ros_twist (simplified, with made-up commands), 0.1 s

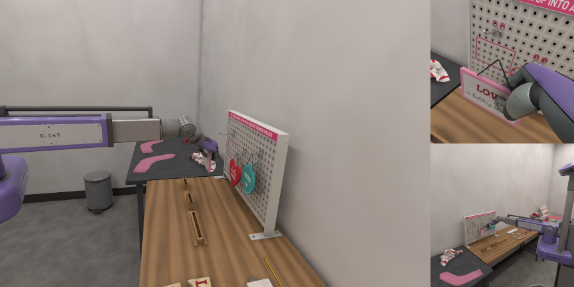R 802 -36 227, 19 40 -90, 97 -24 9, 4, tips 17 46 120, 23 67 123, 3 63 125, -13 68 119, -27 70 108. Base. Camera 276 -807 567, 57 77 -29, 81 -58 6

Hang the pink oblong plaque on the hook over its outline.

twist: {linear: {x: 0.141, y: 0.144, z: 0.065}, angular: {x: 0.00, y: 0.06, z: 0.02}}
gripper: {position: 0.000}
thumb: {thumb_x: 0.000, thumb_y: 0.000, thumb_z: 0.000}
index: {index_x: 0.000, index_y: 0.000, index_z: 0.000}
middle: {middle_x: 0.000, middle_y: 0.000, middle_z: 0.000}
ring: {ring_x: 0.000, ring_y: 0.000, ring_z: 0.000}
little: {little_x: 0.000, little_y: 0.000, little_z: 0.000}
cmd_vel: {linear: {x: 0.000, y: 0.000}, angular: {z: 0.00}}
